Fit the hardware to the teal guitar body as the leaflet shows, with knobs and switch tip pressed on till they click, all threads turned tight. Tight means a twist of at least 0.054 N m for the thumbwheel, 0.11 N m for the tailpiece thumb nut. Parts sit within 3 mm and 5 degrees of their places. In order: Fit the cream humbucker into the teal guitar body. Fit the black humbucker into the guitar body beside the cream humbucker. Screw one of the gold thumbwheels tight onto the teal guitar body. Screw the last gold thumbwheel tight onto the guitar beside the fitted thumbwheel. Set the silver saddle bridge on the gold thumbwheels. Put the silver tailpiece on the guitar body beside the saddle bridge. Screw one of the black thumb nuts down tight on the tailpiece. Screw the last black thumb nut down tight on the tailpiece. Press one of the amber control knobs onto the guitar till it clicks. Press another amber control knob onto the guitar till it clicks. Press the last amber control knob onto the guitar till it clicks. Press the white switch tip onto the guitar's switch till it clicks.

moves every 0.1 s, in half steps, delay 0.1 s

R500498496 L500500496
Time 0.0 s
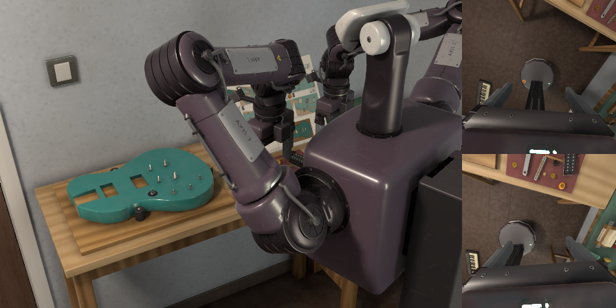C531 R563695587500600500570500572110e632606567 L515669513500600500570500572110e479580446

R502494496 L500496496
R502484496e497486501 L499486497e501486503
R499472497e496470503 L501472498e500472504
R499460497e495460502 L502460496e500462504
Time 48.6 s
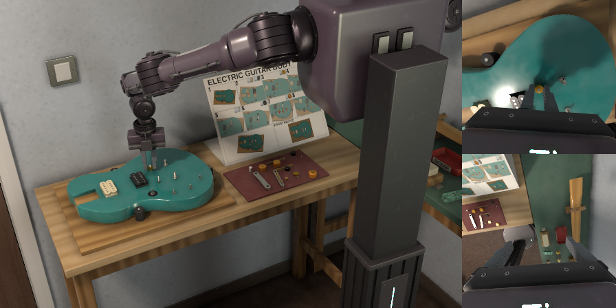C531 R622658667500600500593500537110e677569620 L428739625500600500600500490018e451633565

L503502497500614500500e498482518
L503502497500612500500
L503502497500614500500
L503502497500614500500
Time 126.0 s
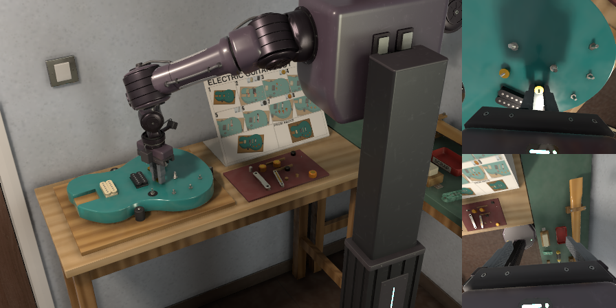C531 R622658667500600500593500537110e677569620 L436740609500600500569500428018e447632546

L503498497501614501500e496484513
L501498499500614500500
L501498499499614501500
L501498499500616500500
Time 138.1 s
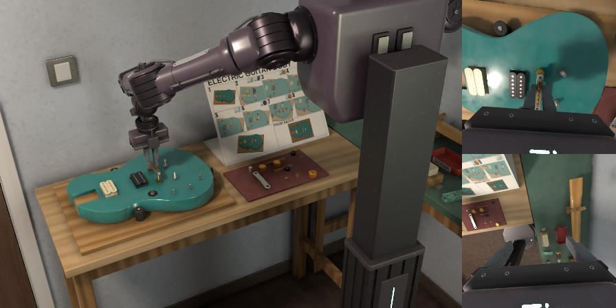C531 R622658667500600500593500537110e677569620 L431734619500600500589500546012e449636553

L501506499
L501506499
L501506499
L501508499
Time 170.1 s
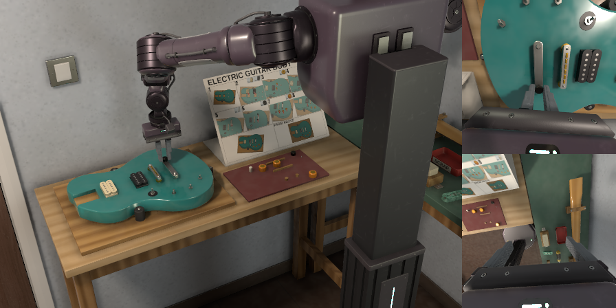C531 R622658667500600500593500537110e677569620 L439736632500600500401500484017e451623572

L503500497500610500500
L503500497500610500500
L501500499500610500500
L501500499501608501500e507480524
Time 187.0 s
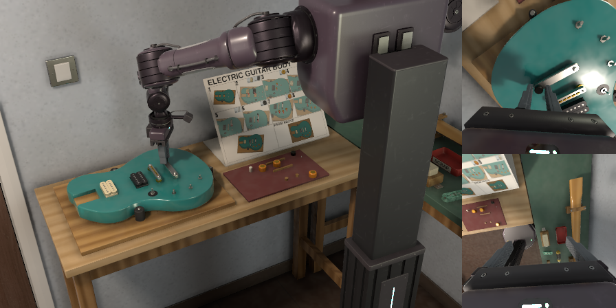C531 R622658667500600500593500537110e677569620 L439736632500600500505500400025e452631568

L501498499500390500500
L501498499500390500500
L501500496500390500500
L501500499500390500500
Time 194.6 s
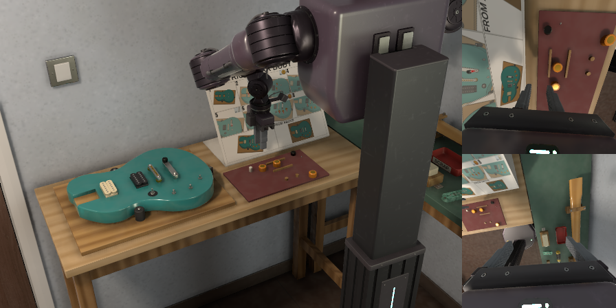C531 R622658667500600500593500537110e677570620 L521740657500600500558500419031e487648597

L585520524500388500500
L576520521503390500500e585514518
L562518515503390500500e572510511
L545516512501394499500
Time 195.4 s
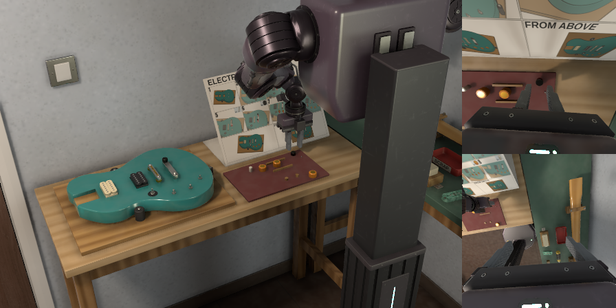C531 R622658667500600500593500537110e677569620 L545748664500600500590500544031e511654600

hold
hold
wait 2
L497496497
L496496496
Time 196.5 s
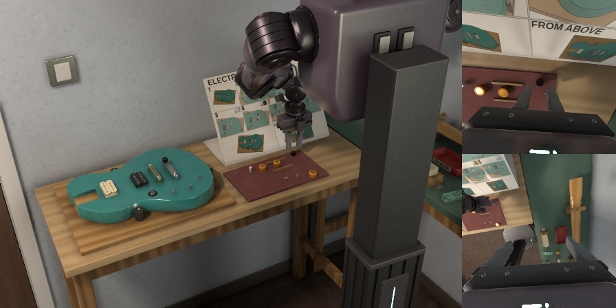C531 R622658667500600500593500537110e677569620 L545748664500600500589500545031e511654600

L497520503
L499526499
L499522496
L499512496
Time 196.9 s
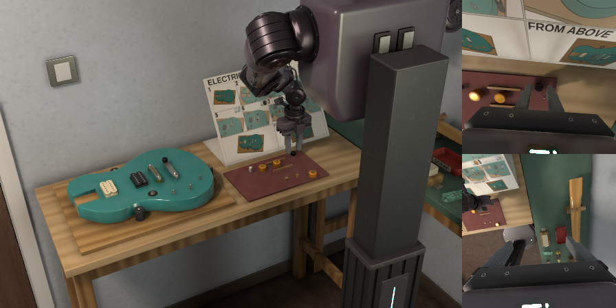C531 R622658667500600500593500537110e677569620 L544753665500600500589500545031e516653601

hold
hold
L500496497501498499469
hold
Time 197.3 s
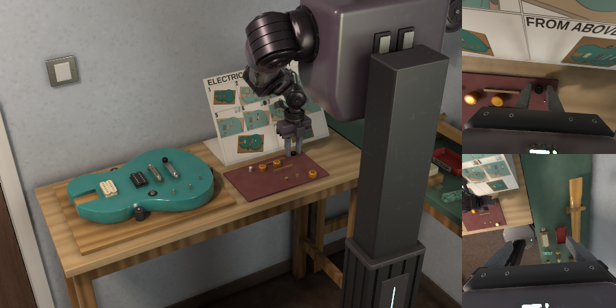C531 R622658667500600500593500537110e677569620 L544754665500600500589500545031e516653601

L499498496500500500500
hold
hold
hold
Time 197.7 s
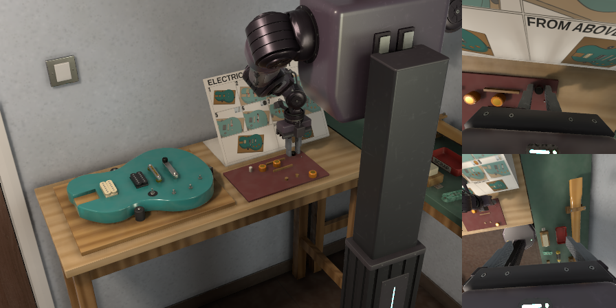C531 R622658667500600500593500537110e677569620 L544755665500600500589500545018e516653601

hold
hold
L497480494
L493464493
L469464480
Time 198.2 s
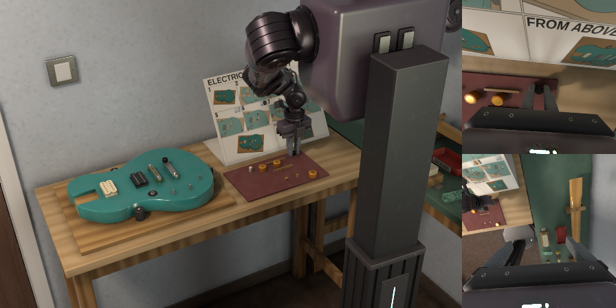C531 R622658667500600500593500537110e677569620 L544753665500600500589500545017e515653601

L444468465
L421470454
L409470449e410508459
L404472448
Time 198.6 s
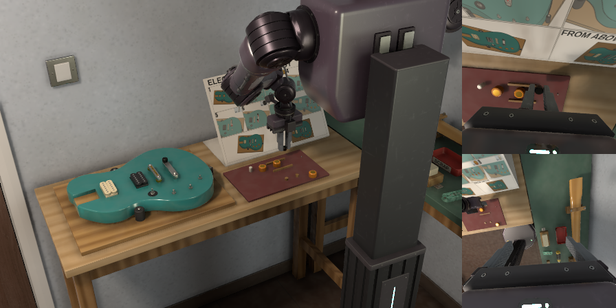C531 R622658667500600500593500537110e677569620 L531745658500600501589500545017e493658591

L406476447
L406478447
L404476448e426482450
L406478447e419462457
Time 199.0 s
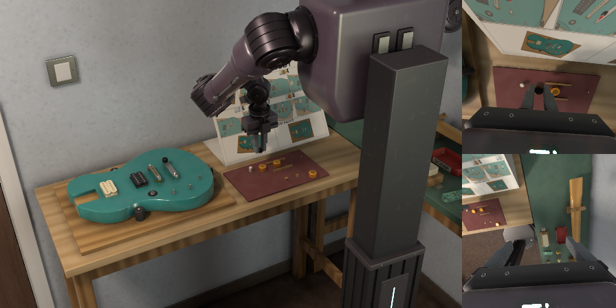C531 R622658667500600500593500537110e677569620 L512740648500600500589500545017e480658582

L404478448e417446461
L404480448e428448455
L404480448e443460447
L406482447e453468440
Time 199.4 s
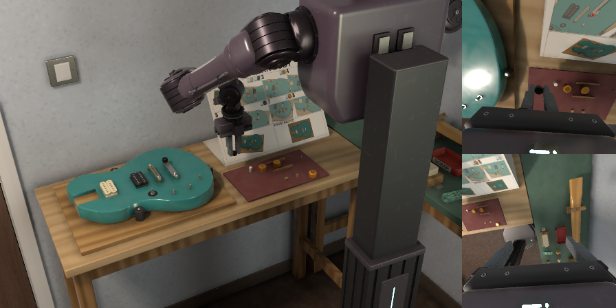C531 R622658667500600500593500537110e677570620 L491736637500600500589500545017e462648571

L405484445
L406484447
L406484449
L411488452
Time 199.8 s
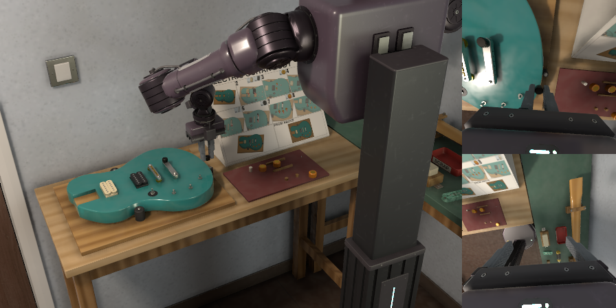C531 R622658667500600500593500537110e677570620 L470732626500600500589500545017e453641557

L420492455
L434496464
L449500471
L471504481
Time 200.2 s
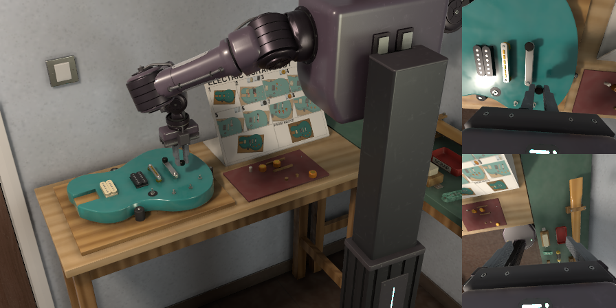C531 R622658667500600500593500537110e677569620 L451730616500600500589500545017e448634546

L485504490
L496502496
hold
hold
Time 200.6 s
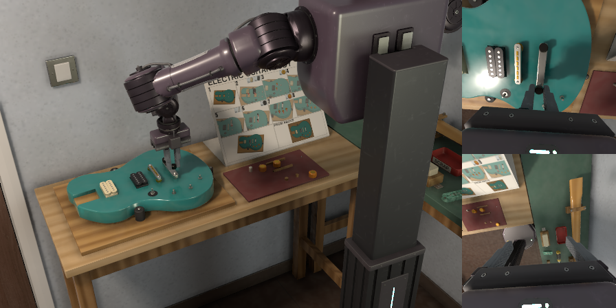C531 R622658667500600500593500537110e677569620 L448731614500600500589500545017e448634545

hold
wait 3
L503500500
hold
hold
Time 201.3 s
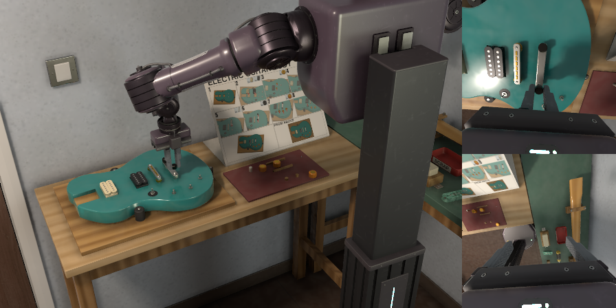C531 R622658667500600500593500537110e677569620 L448732614500600500589500545017e448634545

hold
L503500497
L503504497
L501508499
L500508497
L500508497
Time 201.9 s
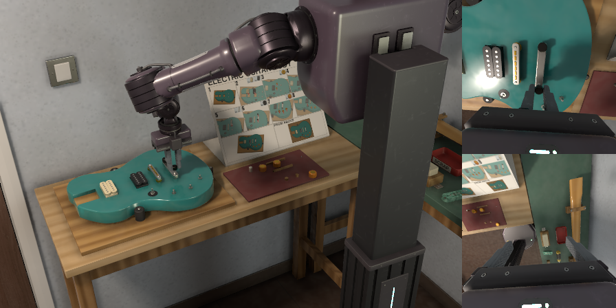C531 R622658667500600500593500537110e677569620 L448733614500600500589500545017e448635546

L501510499
L501510499
L500508497
L500498497
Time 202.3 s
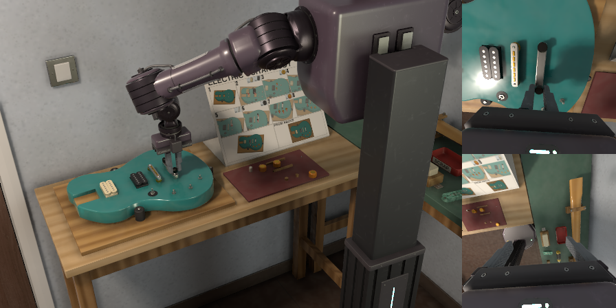C531 R622658667500600500593500537110e677569620 L448735614500600500589500546017e449636546

L501496499
hold
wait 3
L503496497501548501500
L503500497500596500500
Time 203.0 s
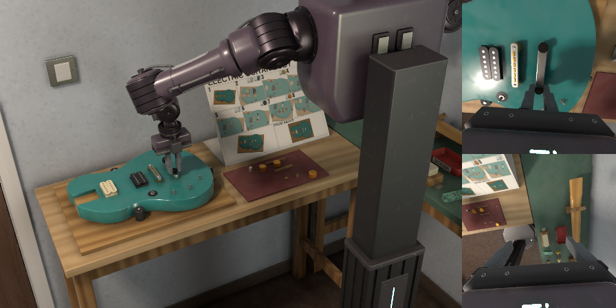C531 R622658667500600500593500537110e677569620 L448735614500600500591500541017e448635546

L503500497500610500500
L503500497500610500500
L503500497500612500500
L503498497500612500500
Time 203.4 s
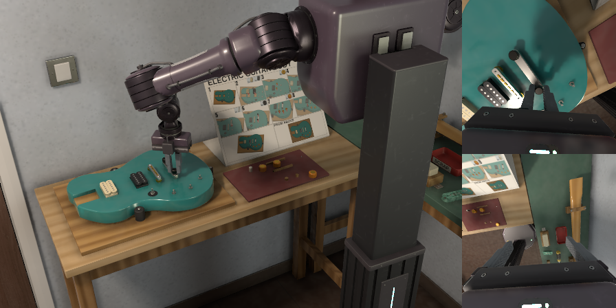C531 R622658667500600500593500537110e677569620 L448735614500600500591500459017e448633547

L503498497500612500500
L503498497500614500500e496486513
L503498497501614501500
L503498497501612501500
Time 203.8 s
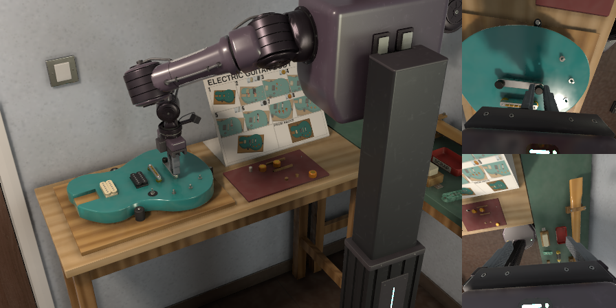C531 R622658667500600500593500537110e677569620 L448735614500600500539500408017e447631548

L503498497500612500500
L503498497500612500500
L503498497500612500500
L503498497500612500500
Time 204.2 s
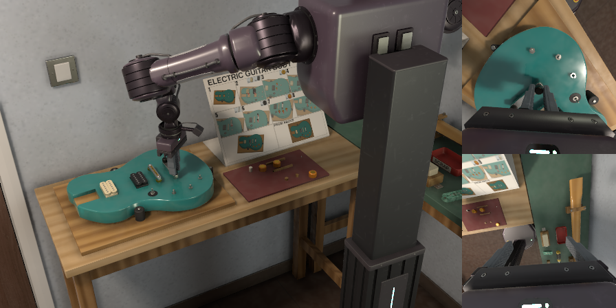C531 R622658667500600500593500537110e677570620 L448735614500600500446500416017e446628549

L503498497500612500500e498488513
L501498499500614500500
L501498499500614500500
L501498499500612500500
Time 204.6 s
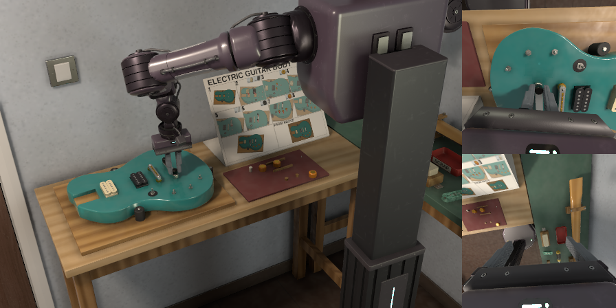C531 R622658667500600500593500537110e677569620 L448736614500600500401500486017e446626551

L501498499500612500500
L501498499500612500500
L501498499500612500500e498484516
L501498499501604501500
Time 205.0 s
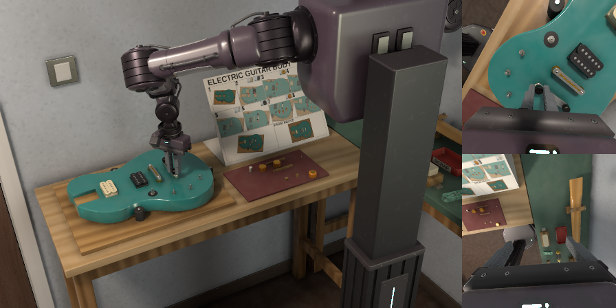C531 R622658667500600500593500537110e677569620 L448736614500600500418500557017e445624552

L501498499500566500500
hold
hold
L503498497500500500500
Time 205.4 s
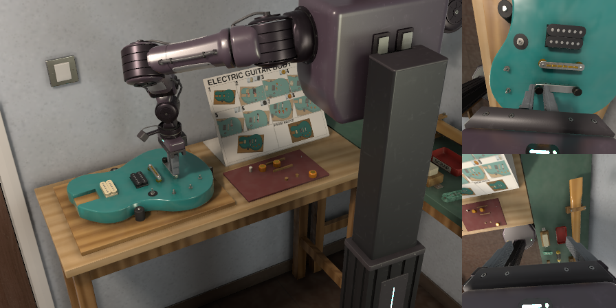C531 R622658667500600500593500537110e677569620 L448736614500600500456500590017e445622553

hold
L503498497500500500510
L503498497500500500508
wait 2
L501498499
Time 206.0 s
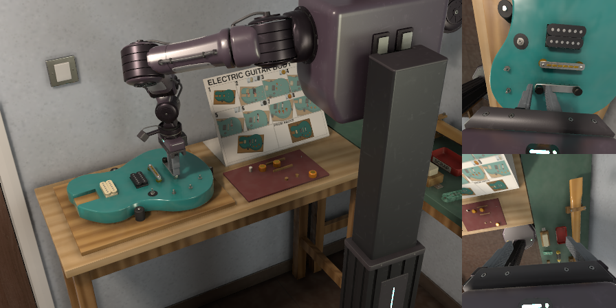C531 R622658667500600500593500537110e677569620 L448736614500600500456500590025e445622553

hold
L500500500500492500500
L501500499500454500500
L501498499500414500500
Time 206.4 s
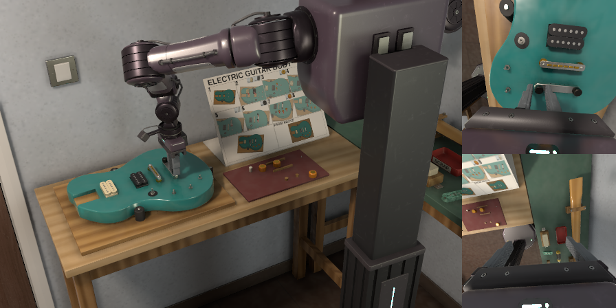C531 R622658667500600500593500537110e677569620 L448736614500600500443500582025e445623553

L500498497500396500500
L500498497501392501500
L501498499501390501500
L501498499500390500500
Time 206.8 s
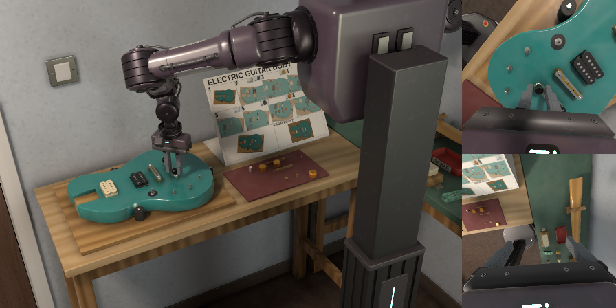C531 R622658667500600500593500537110e677569620 L448735614500600500401500515025e446625551

L501498499500390500500
L501498499500392500500
L501498499500392500500e503508500
L501498499500392500500
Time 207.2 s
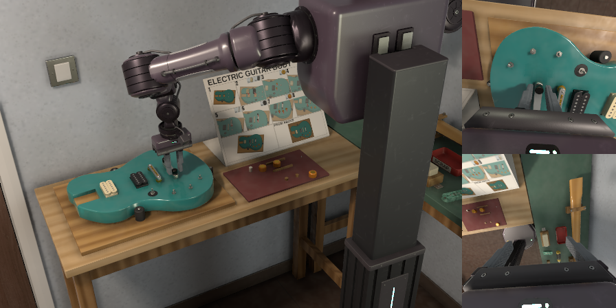C531 R622658667500600500593500537110e677569620 L448735614500600500423500437025e446628550

L501498499500390500500
L501498499500390500500
L501498499500392500500
L500498497500392500500
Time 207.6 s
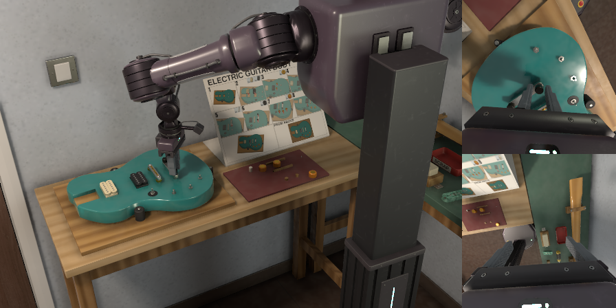C531 R622658667500600500593500537110e677569620 L448735614500600500485500401025e447630549

L501500499500390500500e503508500
L501500499500390500500
L501498499500392500500
L501498499500392500500
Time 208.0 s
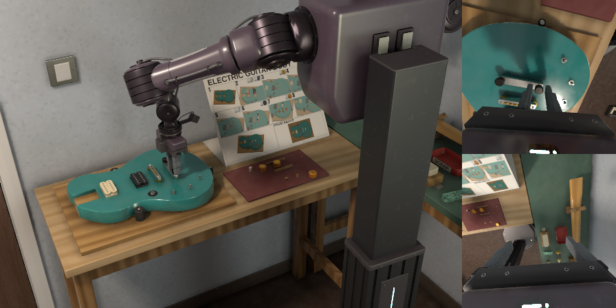C531 R622658667500600500593500537110e677569620 L448735614500600500563500422025e447632548

L503498497500390500500
L503498497500390500500
L500498497500390500500
L500498497500398500475e503508503
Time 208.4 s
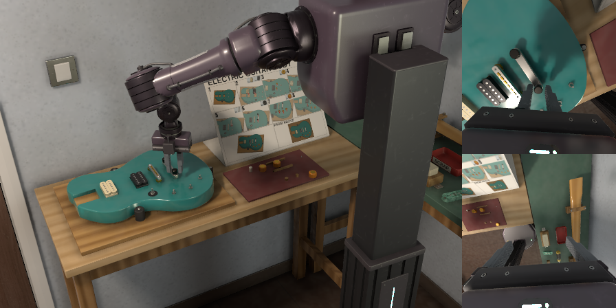C531 R622658667500600500593500537110e677569620 L448735614500600500600500505025e448635546

L500498497500438500500
L500498500500480500500
hold
hold
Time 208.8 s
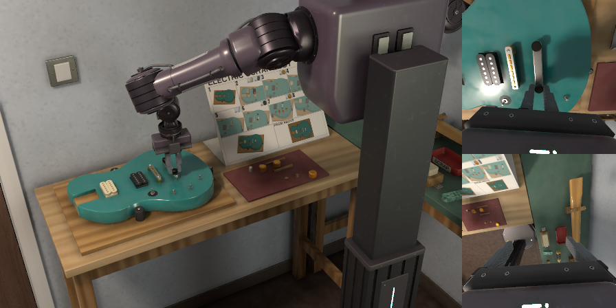C531 R622658667500600500593500537110e677569620 L448735614500600500595500532017e448635546

hold
L501498499500508500500
L501498499500546500500
L501498499501586501500
L501498499501604501500
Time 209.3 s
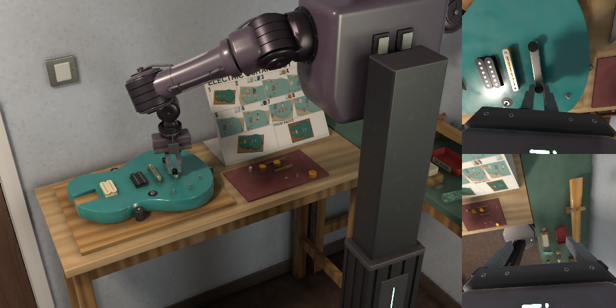C531 R622658667500600500593500537110e677569620 L448735614500600500600500508017e448634546

L503498500500610500500
L503498500500610500500
L503498500500610500500
L504498499500610500500
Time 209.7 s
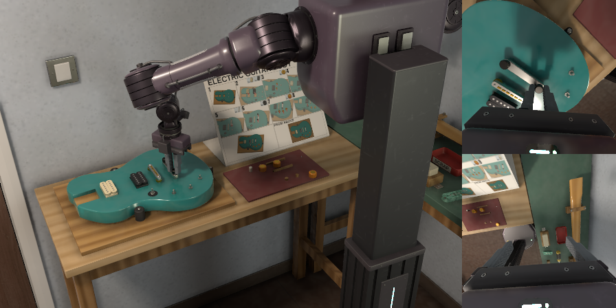C531 R622658667500600500593500537110e677569620 L448735614500600500580500440017e448633547

L504498499501610501500e496484513
L504498499500608500500
L504498499500608500500
L504498499500610500500
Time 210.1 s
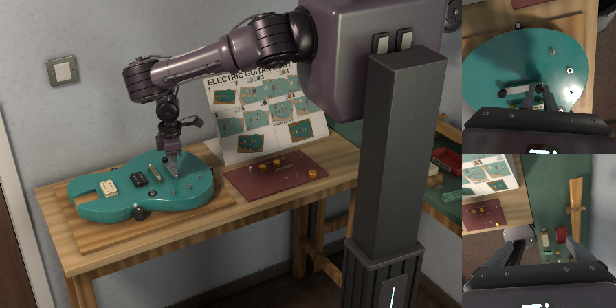C531 R622658667500600500593500537110e677569620 L448735614500600500510500400017e447630549

L504498499500610500500
L503498497500610500500
L503498497500610500500
L503498497500608500500
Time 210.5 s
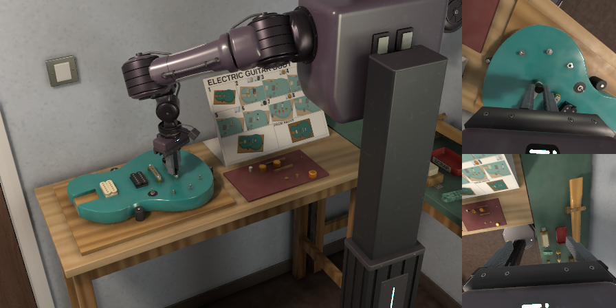C531 R622658667500600500593500537110e677569620 L448735614500600500425500434017e446627550

L503498497500608500500
L503498497500610500500
L503498497500610500500e498488513
L503498497500608500500
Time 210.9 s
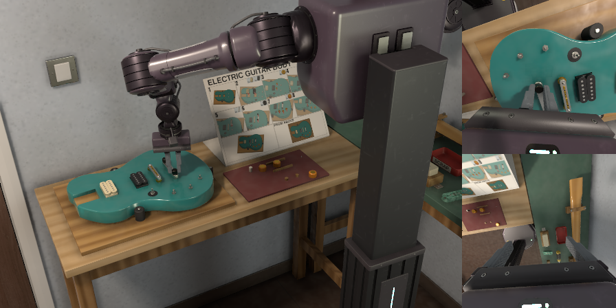C531 R622658667500600500593500537110e677569620 L448735614500600500400500501017e446626551

L503498497500608500500
L503498497500610500500
L501498496500602500500
L501498496501562501500
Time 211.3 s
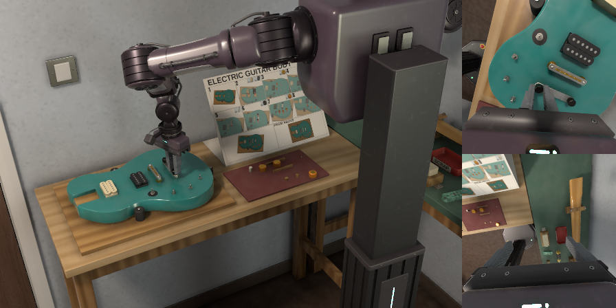C531 R622658667500600500593500537110e677569620 L448735614500600500433500574017e445623552

L500498497501520501500
hold
L500498497500500500500
hold
